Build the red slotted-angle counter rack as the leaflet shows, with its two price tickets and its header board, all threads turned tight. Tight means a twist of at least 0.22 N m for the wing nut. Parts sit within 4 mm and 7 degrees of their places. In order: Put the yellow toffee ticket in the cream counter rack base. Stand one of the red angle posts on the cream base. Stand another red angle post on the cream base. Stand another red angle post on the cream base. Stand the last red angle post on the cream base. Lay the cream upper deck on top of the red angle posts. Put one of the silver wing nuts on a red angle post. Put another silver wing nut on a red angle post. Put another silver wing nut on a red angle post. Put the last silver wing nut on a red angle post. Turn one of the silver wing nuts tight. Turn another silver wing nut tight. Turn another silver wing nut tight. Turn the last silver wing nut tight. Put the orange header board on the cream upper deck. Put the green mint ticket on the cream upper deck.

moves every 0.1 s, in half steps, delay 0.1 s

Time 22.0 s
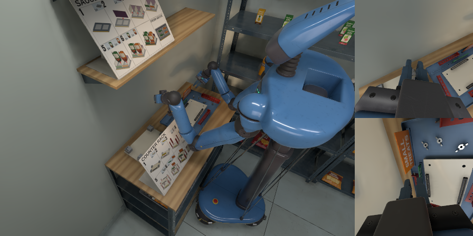C547 R542752574454588513576547455014e611749519 L473704480455560567589522541013e533739423

R501500502
R501500502
hold
hold
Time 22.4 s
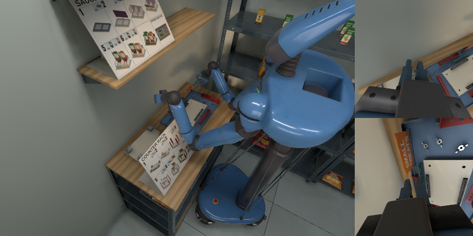C547 R542752574454588513576547456014e611749519 L473704480455560567589521541013e533739423

hold
R529490545507508493500 L530498547497516502500
R559482593515514486500 L562498593496532505500
R573480610516518485500 L580498610494538506500
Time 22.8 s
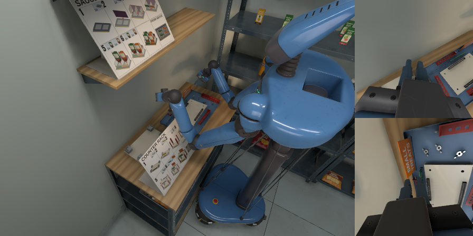C547 R550749587461589522576545453014e611747523 L482704493464560571593524526013e534739428

R573480610514520484500 L584496605496538505500
R569478601512520485500 L589494598496538505500
R562478586512518485500 L593496590496538505500
R548482567509514487500 L598496582496536505500
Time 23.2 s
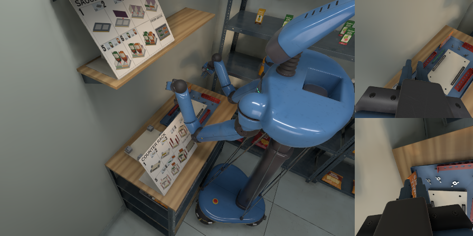C547 R565745608475591534574541447014e612742533 L501703515483562577596529498013e539736439

R537486550506510491500 L601496580499536506500
R520492528504506495500 L605496575499538506500
L608500569498536504500
L600512557495530503500
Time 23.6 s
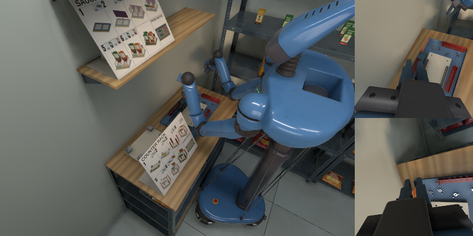C547 R568744613479591537573540445014e612740536 L525704531501563577591532472013e546733448

L591532546491526501500
L576558530485520498500
L561584518479512497500
R500500500 L548604505475506497500
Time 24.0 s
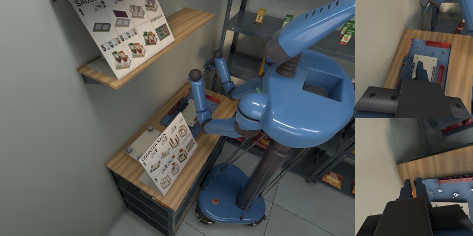C547 R568744612479591537573540445014e612740536 L540718537512573567587526457013e555735451

L541618493470502498500
L539622482468500499500
L541620476468502499500
L542618469468502499500
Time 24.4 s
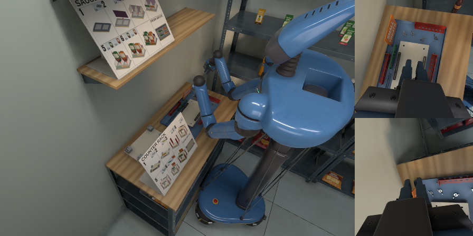C547 R568744613479591537573540445014e612740536 L548742534513585551586515452013e563742446

L540616462468502502500
L541612457469502503500
L539608454471504502500
L531596456473504503500
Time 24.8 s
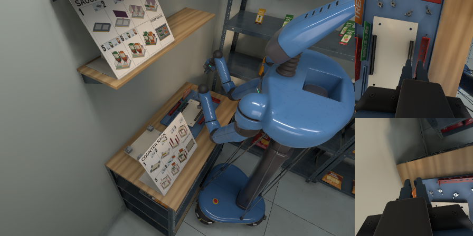C547 R568744613479591537573540445014e612740536 L558770524513596527585503447013e570747439

L526580462479504504500
L517558475487502501500
L509540485493500500500
L505518492
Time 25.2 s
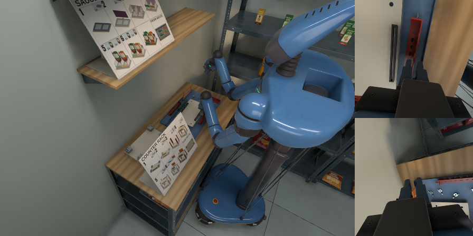C547 R568744613479591537573540445014e612740536 L561782519512598518584500446013e572749435

hold
L500500500
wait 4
R501498497
hold
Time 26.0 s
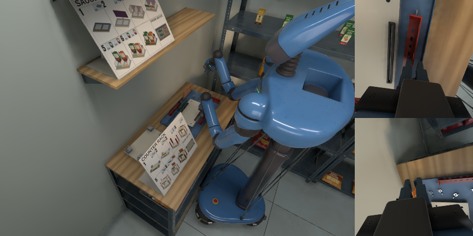C547 R568744612479590537573540445014e612740536 L561782519512598518584500446013e573750435

hold
hold
L500508500498502501500
L499518503
L499530503
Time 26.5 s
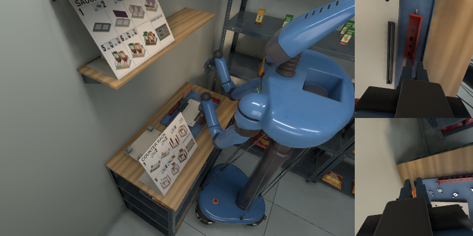C547 R568744612479591537573540445014e612740536 L561785519511598517584500445013e573750435

L500536500501500502500
L502532499
L500520500
L500508500
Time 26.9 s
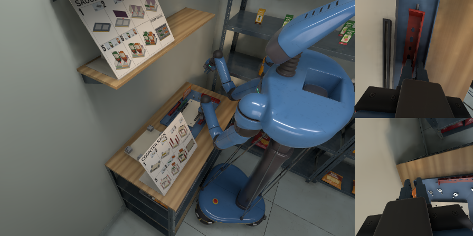C547 R568744612479591537573540445014e612740536 L561791519511598517584500445013e573750433

hold
hold
L500500500500500500487
hold
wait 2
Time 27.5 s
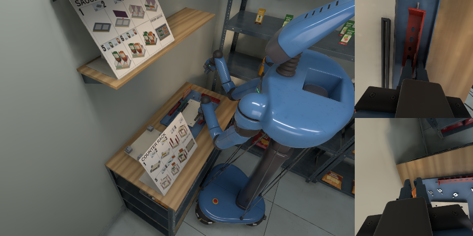C547 R568744612479591537573540445014e612740536 L561791519511598517584500445009e573750433

hold
hold
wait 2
L500486500
R499498498500498500508 L500474500
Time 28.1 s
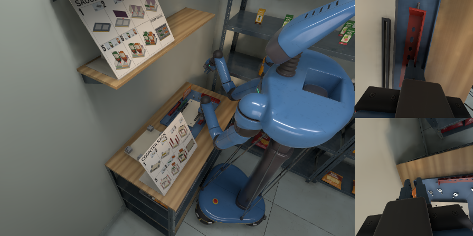C547 R568744612479591537573540445014e612740536 L561790519511598517584500445002e573750433

R493494485503488501500 L498460504
R486486471506474501516 L494448509502500499500
R477480453510460501500 L482434521503500498500
R469474441513448501517 L470428531505500497500
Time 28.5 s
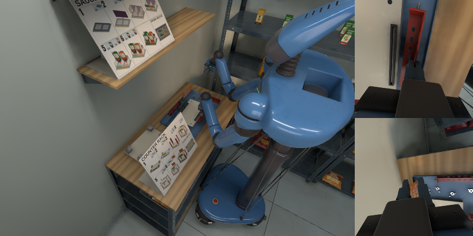C547 R565741606472589536582542461030e612742533 L559779522511598518584501445002e571748438

R463470431515440502500 L455420541507500496500
R461470425518436503508 L444416546509500496500
R462468422520434506500 L430412540516502495500
R464466421522434505500 L422412526521502496500
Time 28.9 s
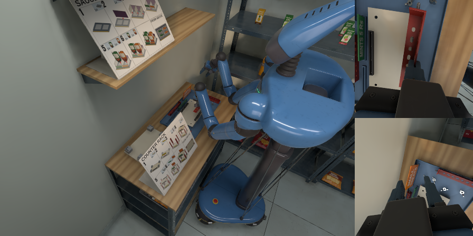C547 R556734588451582529587547515046e613745528 L545759531515595528583503445002e563740448

R463464419525436505500 L416414509526502495500
R462466418526436507500 L411416495529504498500
R462466418527436509500 L408416483533506500500
R463466419528438511500 L410418474535504503500
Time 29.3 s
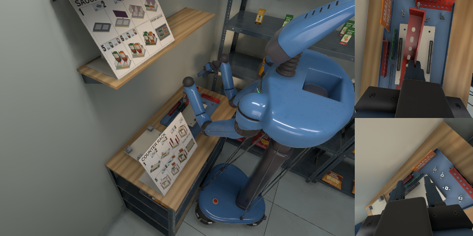C547 R549727573437575520570543557046e613748523 L528742530518588545582513444002e551736447

R463464419529440512500 L415416467535504506500
R463464417530440514500 L418416457533504510500
R464464418531440516500 L421414451532504513500
R464464418532442517500 L425416446530506514500
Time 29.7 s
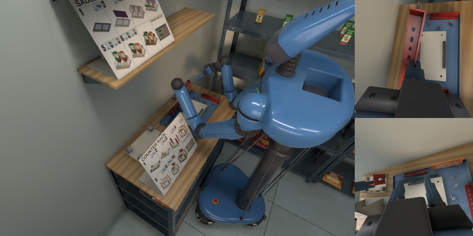C547 R540718553423564503526528592046e612749520 L507722520513573567577535447002e541735441

R465464416533444519500 L431416437530506517500
R465464416535444521500 L437416431531504518500
R465462416534444523500 L444420424528504522500
R468462416535446525500 L453430419527504523500
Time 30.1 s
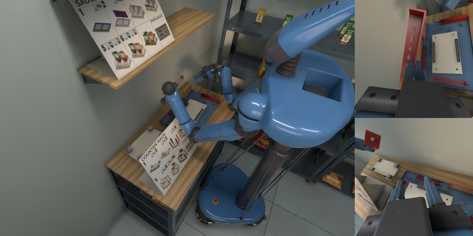C547 R532711534416552484482502598046e610749516 L494704504506558581568557454002e531734432

R468464416534448528500 L467452412522504524500
R467464415534448531500 L483476404517504520500
R468462413535450532500 L498502404512502516500
R471462414534452535500 L510518413509502513500
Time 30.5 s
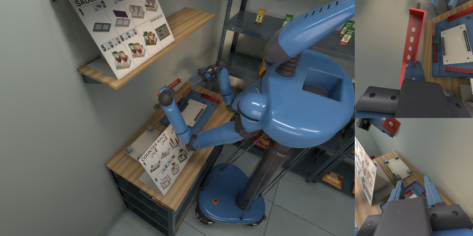C547 R525704518416542466453473584046e606749513 L490700486500549587559571461002e530739418

R471462414534452538500 L517522430506502510500
R470462417532454539500 L517520449504502507500
R473466420529458538500 L512514474
R475468428525464536500
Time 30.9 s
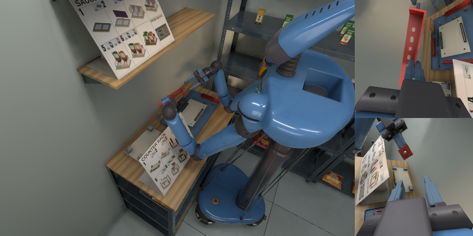C547 R519696499421529446441440554046e601747510 L493704474498545589554576463002e535745410

R481474444519472530500
R487482458514480522500
R495490477508490512500
hold
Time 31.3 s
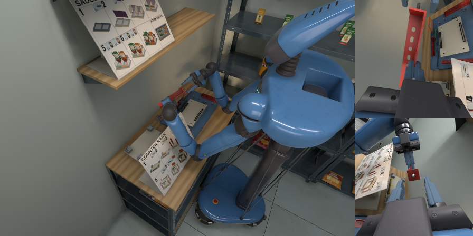C547 R515692489426523437445425537046e597746508 L493704474499546589554575462002e535745410

hold
hold
hold
hold
R493500493
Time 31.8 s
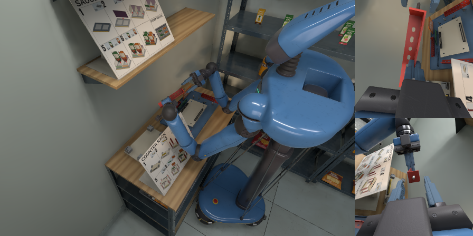C547 R516692489426522437445425538046e597746508 L493704474499546589554575462002e535745410

R485502484501500502500
R476504477
R472508475500502500500
R476506477
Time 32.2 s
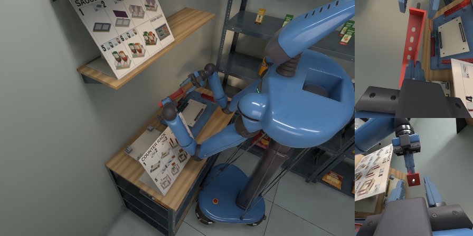C547 R511693485425522437446425538046e596746505 L493704474499546589554575462002e535745410

R483504485
R493502493
hold
hold
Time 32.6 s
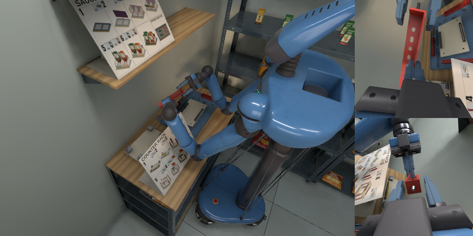C547 R508693483425522437446425538046e595746504 L493704474499546589554575462002e535745410

R500498500500500500460
R500498500500500500460
R500500500500500500460
R502500499500500500460
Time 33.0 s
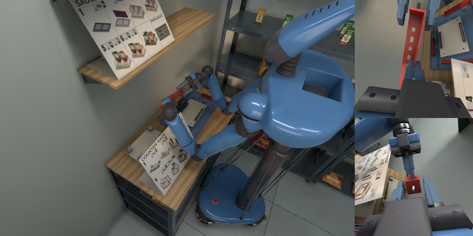C547 R508693483425522437446425538028e595746504 L493704474499546589554575462002e535745410

R502498499500500500472
hold
hold
R500500500
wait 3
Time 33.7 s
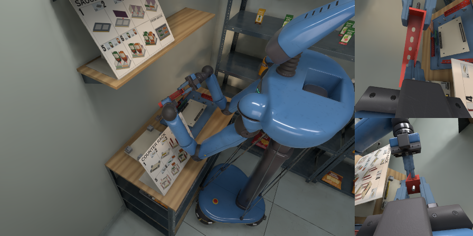C547 R508693483425522437446425538028e595746504 L493704474499546589554575462002e535745410

L502498499500500500511
hold
L500498500
hold
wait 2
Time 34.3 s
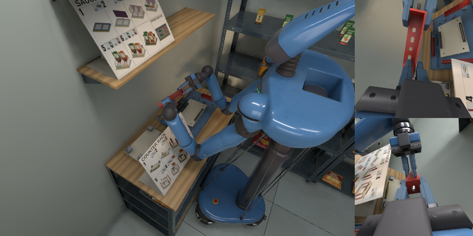C547 R508694483425523437446425538028e595746504 L493704474499546589554575462013e535745410

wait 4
L501494490
L501490480
L497484466500498500500
L493478455501496502500
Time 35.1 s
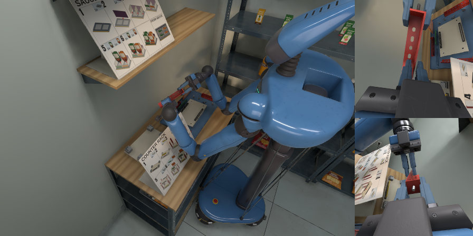C547 R508694483425522437446425538028e595746504 L493702470498546589555575463013e534744408

L483472440503490501500
R499500498500500500500 L471468426503484501500
R491514496502502489500 L462464411504478502500
R477532493505506478500 L457464399507474503500
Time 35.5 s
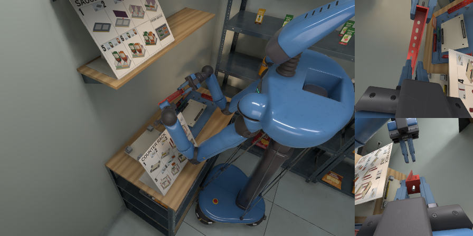C547 R507695483426526438443427538028e594745504 L487695454487544589557576471013e529742399

R463550490510512467500 L458464389507470503500
R455564489512516456500 L462464384505468504500
R452576488513518449500 L469464382505468504500
R449580487514520444500 L476464380505466504500
